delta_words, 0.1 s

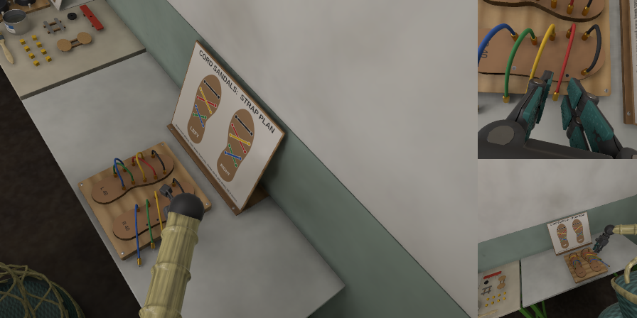R -91 1111 559, -17 90 41, 92 0 39, 25. Base. Camera 1206, 7 82 57, 100 -8 0

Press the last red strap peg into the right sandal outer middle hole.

R right 1 down 19 away 6 ccw 3 B500500500
